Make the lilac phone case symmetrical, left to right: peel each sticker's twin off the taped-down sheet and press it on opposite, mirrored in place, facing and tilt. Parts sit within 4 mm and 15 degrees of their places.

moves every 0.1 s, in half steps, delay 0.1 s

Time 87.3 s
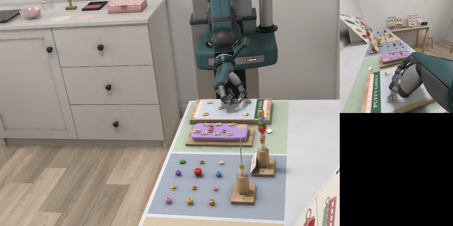C528 R534676585549568445427498432003t518534606i518558607m507544567e530568680

R500506500486508488500
R500504500486508488500
R502504501485506490500
R501504503483506489500
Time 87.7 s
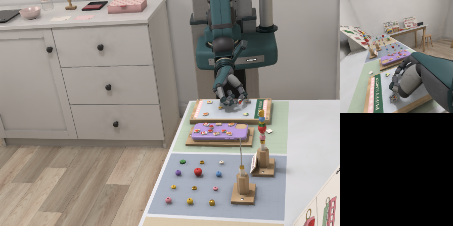C528 R534676585552557436423498436003t518534606i518558607m507544567e530570675

R499506502486506488500
R500504500486506488500
R500504500486506488500
R500506500486504488500
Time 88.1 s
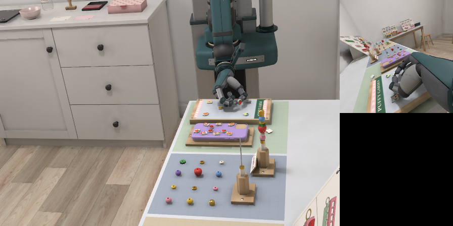C528 R534677585554545429421498439003t518534606i518558607m507544567e530574669

R500504500486504488500
R502502501487504488500
R500504500490502492500
R500504500491502494500
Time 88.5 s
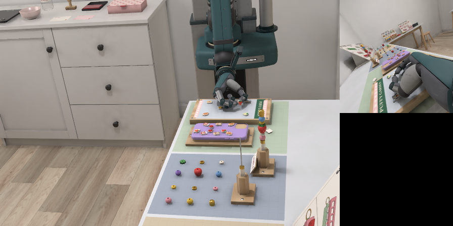C528 R535677585555533423419500442003t518534606i518558607m507544567e529577663

R500502500493502495500
R500502500496502494500
hold
hold
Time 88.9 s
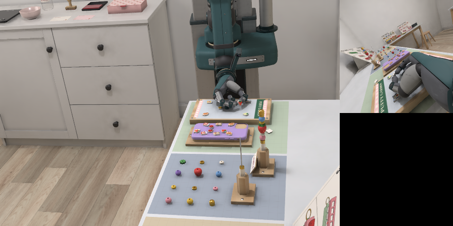C528 R535678585555529422418500442003t518534606i518558607m507544567e529579660

hold
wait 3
Rt499501500i500498500m500500502
Ri500499500
hold
